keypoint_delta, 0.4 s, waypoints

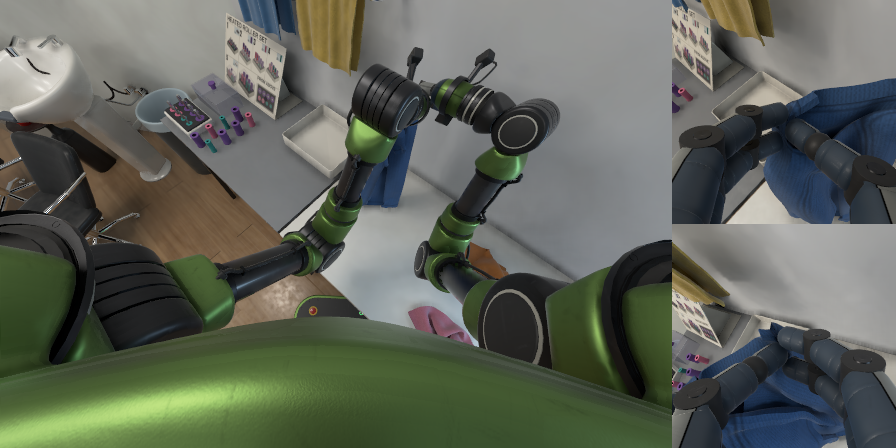R 215 355 487, -11 53 84, 90 42 -14, 0, tips 0 -6 145, 12 5 147, -12 5 145. L 114 357 475, -11 53 84, 97 24 -2, 0, tips 0 9 145, 12 -6 147, -12 -7 147. Base. Head 3 66. Camera 1600, 0 91 41, 100 0 0

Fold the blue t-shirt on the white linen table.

R486461503519492508519492505t500525485i500478488m500483491 L484461513524493505516491509t500474485i500522488m500520489 B500500500
